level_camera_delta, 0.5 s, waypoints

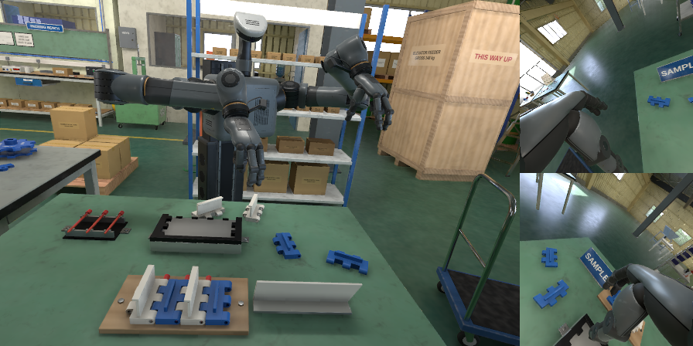R -9 251 644, 1 100 0, 39 0 -92, 68, tips 17 4 124, 27 88 125, 6 89 125, -13 40 66. L 321 132 834, 0 100 0, -56 0 83, 96, tips 17 13 122, 29 -106 123, 6 -107 125, -13 -40 67. Base. Camera 458, 3 36 93, 100 -8 0

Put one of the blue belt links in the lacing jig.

R608554479498536500461t500519500i498481500m500480500r500500500 L501500501500500500500t500500500r500500500 B500500500
